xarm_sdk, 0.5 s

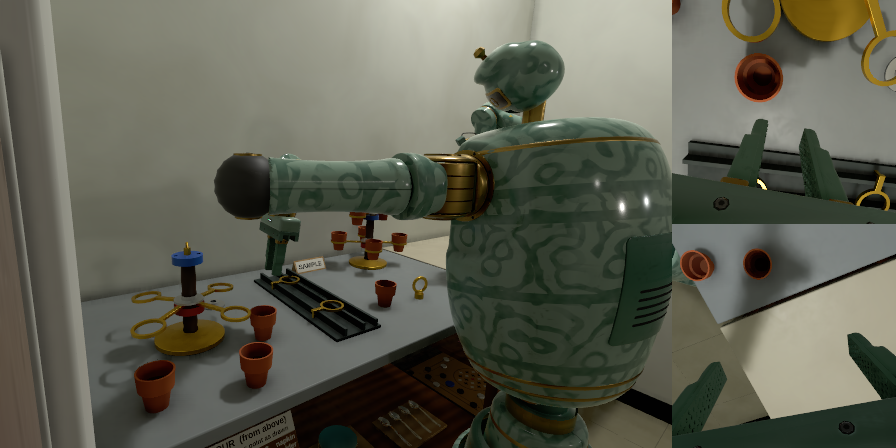R 454 -298 317, 1 0 -100, 100 0 1, 110. L 395 421 144, 1 14 -99, 100 4 1, 30. Base. Camera -361 701 408, 85 -49 -20, -49 -87 4
right.set_servo_cartesian([453.5, -298.1, 317.1, 179.5, 0.1, 90.1])
right.set_gripper_position(850)
left.set_servo_cartesian([394.9, 421.2, 143.5, 179.4, -7.8, 92.6])
left.set_gripper_position(233)
base.move(0.0, 0.0, 0.0)

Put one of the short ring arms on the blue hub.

right.set_servo_cartesian([453.4, -298.0, 316.9, 179.5, 0.1, 90.1])
left.set_servo_cartesian([381.9, 325.7, 83.6, 179.1, -10.9, 96.8])
